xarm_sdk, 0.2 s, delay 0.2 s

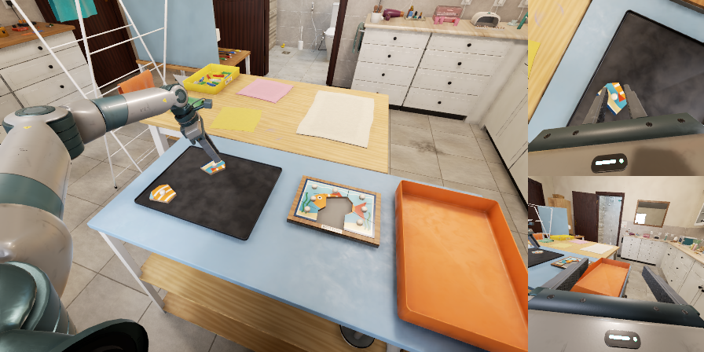R 339 -449 273, 93 36 -7, 36 -93 -3, 128. L 703 516 69, 24 -29 -93, -76 -64 1, 38. Base. Head 26 43. Camera 127 37 637, 66 32 -68, 44 -90 0
right.set_servo_cartesian([339.2, -448.7, 272.5, -159.1, -85.6, 0.3])
right.set_gripper_position(850)
left.set_servo_cartesian([703.0, 516.2, 69.5, 179.6, -22.2, -49.8])
left.set_gripper_position(250)
base.move(0.0, 0.0, 0.0)
head.move(25.9, 42.6)

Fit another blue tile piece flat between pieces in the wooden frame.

right.set_servo_cartesian([339.4, -448.6, 272.5, -158.6, -85.6, -0.3])
left.set_servo_cartesian([701.9, 533.4, 51.5, 179.7, -21.7, -50.2])
head.move(25.8, 42.6)
